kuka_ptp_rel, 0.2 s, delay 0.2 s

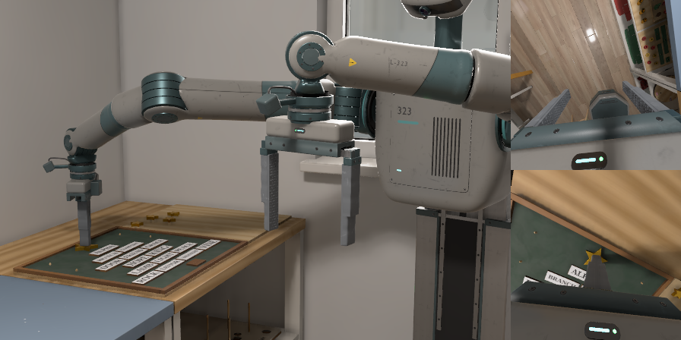R joints 98 34 114 69 -107 -66 -42, 394 -817 32, 0 -1 -100, -83 -55 0, 0. L joints 103 18 -90 70 100 -98 53, 708 94 273, 0 0 -100, 0 -100 0, 128. Torso joints 672. Camera 1658 752 572, -77 -61 -18, -62 78 0

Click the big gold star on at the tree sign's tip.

R: PTP_REL {A1 1.52, A2 -0.56, A3 -1.40, A4 1.06, A5 -0.47, A6 -0.71, A7 -0.33}
R: GRIP(0.3)
L: PTP_REL {A1 0.04, A2 0.25, A3 0.05, A4 0.32, A5 0.04, A6 0.03, A7 0.09}
